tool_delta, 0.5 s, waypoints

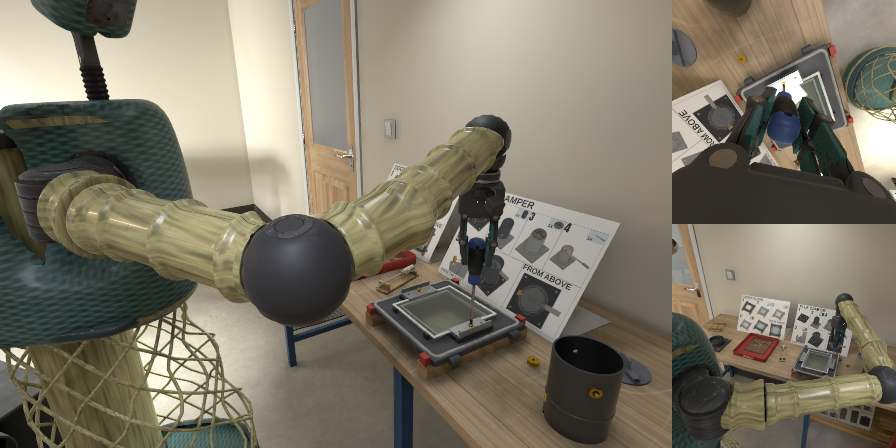R 270 329 713, 0 100 1, -96 0 30, 31. Base. Camera 568, -2 33 94, 100 6 0

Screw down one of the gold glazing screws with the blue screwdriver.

R500501496500500391491 B500500500
